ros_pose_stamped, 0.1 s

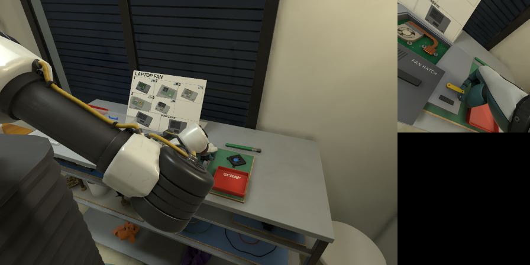R 340 -496 862, 0 2 -100, 94 -34 -1, 1, tips 15 35 124, 16 58 125, 7 44 66, -10 42 59, -21 40 53. Base. Camera -274 -514 1406, 84 3 -54, 5 -100 1
pose: {position: {x: 0.3397, y: -0.4959, z: 0.8620}, orientation: {x: -0.818, y: -0.575, z: -0.008, w: 0.009}}
gripper: {position: 0.0007}
thumb: {thumb_x: 0.0146, thumb_y: 0.0352, thumb_z: 0.1240}
index: {index_x: 0.0159, index_y: 0.0575, index_z: 0.1250}
middle: {middle_x: 0.0068, middle_y: 0.0442, middle_z: 0.0660}
ring: {ring_x: -0.0101, ring_y: 0.0422, ring_z: 0.0587}
little: {little_x: -0.0214, little_y: 0.0405, little_z: 0.0532}
base: {forward: 0.0000, left: 0.0000, turn_left: 0.000}

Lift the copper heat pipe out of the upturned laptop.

pose: {position: {x: 0.3400, y: -0.4961, z: 0.8576}, orientation: {x: -0.821, y: -0.570, z: -0.009, w: 0.011}}
gripper: {position: 0.0000}
thumb: {thumb_x: 0.0154, thumb_y: 0.0394, thumb_z: 0.1229}
index: {index_x: 0.0167, index_y: 0.0526, index_z: 0.1238}
middle: {middle_x: 0.0067, middle_y: 0.0443, middle_z: 0.0654}
ring: {ring_x: -0.0103, ring_y: 0.0424, ring_z: 0.0582}
little: {little_x: -0.0209, little_y: 0.0404, little_z: 0.0533}
base: {forward: 0.0000, left: 0.0001, turn_left: 0.000}
